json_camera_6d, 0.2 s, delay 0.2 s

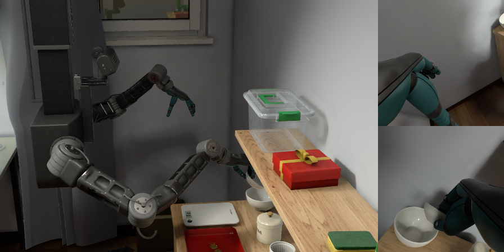R 232 197 1997, 33 79 53, 93 -36 -5, 0, tips 15 39 124, 21 54 124, 4 52 124, -13 54 120. L -40 -57 2374, 0 94 33, -99 4 -11, 96, tips 15 12 123, 21 -106 124, 4 -106 125, -13 -107 122. Base. Camera 1027, 0 -94 -33
{"right": {"position": [0.232, 0.197, 1.997], "rotation": [-0.150, -0.505, 0.850, 0.934, -0.355, -0.046], "gripper": 0.000, "thumb": [0.015, 0.039, 0.124], "index": [0.021, 0.054, 0.124], "middle": [0.004, 0.052, 0.124], "ring": [-0.013, 0.054, 0.120]}, "left": {"position": [-0.040, -0.057, 2.374], "rotation": [0.117, 0.332, -0.936, -0.993, 0.039, -0.110], "gripper": 0.096, "thumb": [0.015, 0.012, 0.123], "index": [0.021, -0.106, 0.124], "middle": [0.004, -0.106, 0.125], "ring": [-0.013, -0.107, 0.122]}, "base": [0.000, 0.000, 0.000]}

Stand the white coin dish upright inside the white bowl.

{"right": {"position": [0.258, 0.191, 2.034], "rotation": [-0.273, -0.333, 0.902, 0.887, -0.449, 0.103], "gripper": 0.000, "thumb": [0.015, 0.050, 0.120], "index": [0.021, 0.046, 0.121], "middle": [0.004, 0.050, 0.123], "ring": [-0.012, 0.051, 0.119]}, "left": {"position": [-0.040, -0.057, 2.374], "rotation": [0.117, 0.331, -0.937, -0.993, 0.039, -0.110], "gripper": 0.096, "thumb": [0.015, 0.012, 0.123], "index": [0.021, -0.106, 0.124], "middle": [0.004, -0.106, 0.125], "ring": [-0.013, -0.107, 0.122]}, "base": [0.000, 0.000, 0.000]}
